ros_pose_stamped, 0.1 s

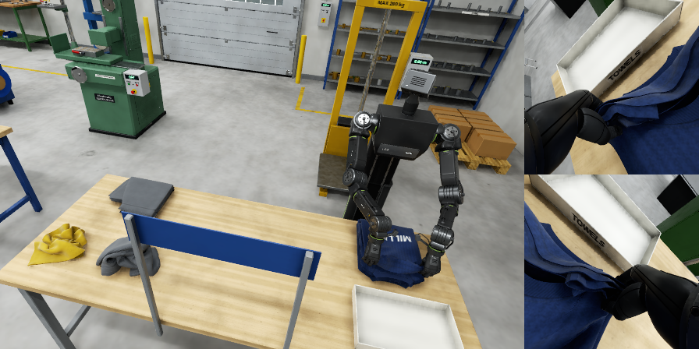R 609 -93 88, -35 0 -94, 94 0 -35, 4, tips 15 32 104, 19 49 105, 3 48 104, -11 43 103, -23 44 92. L 608 127 88, -35 0 -94, -94 0 35, 3, tips 15 -32 104, 17 -49 106, 4 -47 105, -11 -42 102, -24 -43 92. Base. Camera 1571 -473 1155, -80 -13 -58, -21 98 7
right_pose: {position: {x: 0.6090, y: -0.0929, z: 0.0880}, orientation: {x: -0.695, y: -0.696, z: 0.128, w: 0.125}}
right_gripper: {position: 0.0035}
right_thumb: {thumb_x: 0.0145, thumb_y: 0.0321, thumb_z: 0.1039}
right_index: {index_x: 0.0193, index_y: 0.0486, index_z: 0.1054}
right_middle: {middle_x: 0.0031, middle_y: 0.0479, middle_z: 0.1045}
right_ring: {ring_x: -0.0109, ring_y: 0.0433, ring_z: 0.1025}
right_little: {little_x: -0.0232, little_y: 0.0437, little_z: 0.0920}
left_pose: {position: {x: 0.6083, y: 0.1274, z: 0.0883}, orientation: {x: 0.694, y: -0.697, z: -0.127, w: 0.128}}
left_gripper: {position: 0.0028}
left_thumb: {thumb_x: 0.0146, thumb_y: -0.0325, thumb_z: 0.1042}
left_index: {index_x: 0.0172, index_y: -0.0490, index_z: 0.1064}
left_middle: {middle_x: 0.0040, middle_y: -0.0468, middle_z: 0.1047}
left_ring: {ring_x: -0.0108, ring_y: -0.0417, ring_z: 0.1022}
left_little: {little_x: -0.0236, little_y: -0.0428, little_z: 0.0919}
base: {forward: 0.0000, left: 0.0000, turn_left: 0.000}

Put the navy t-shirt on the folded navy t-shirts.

right_pose: {position: {x: 0.6116, y: -0.0933, z: 0.0841}, orientation: {x: -0.695, y: -0.693, z: 0.135, w: 0.134}}
right_gripper: {position: 0.0000}
right_thumb: {thumb_x: 0.0156, thumb_y: 0.0525, thumb_z: 0.0948}
right_index: {index_x: 0.0164, index_y: 0.0358, index_z: 0.1007}
right_middle: {middle_x: 0.0036, middle_y: 0.0435, middle_z: 0.1024}
right_ring: {ring_x: -0.0105, ring_y: 0.0423, ring_z: 0.1026}
right_little: {little_x: -0.0231, little_y: 0.0437, little_z: 0.0920}
left_pose: {position: {x: 0.6116, y: 0.1282, z: 0.0851}, orientation: {x: 0.693, y: -0.696, z: -0.134, w: 0.133}}
left_gripper: {position: 0.0000}
left_thumb: {thumb_x: 0.0154, thumb_y: -0.0540, thumb_z: 0.0940}
left_index: {index_x: 0.0165, index_y: -0.0341, index_z: 0.1004}
left_middle: {middle_x: 0.0035, middle_y: -0.0419, middle_z: 0.1030}
left_ring: {ring_x: -0.0103, ring_y: -0.0412, ring_z: 0.1017}
base: {forward: 0.0002, left: 0.0000, turn_left: 0.000}
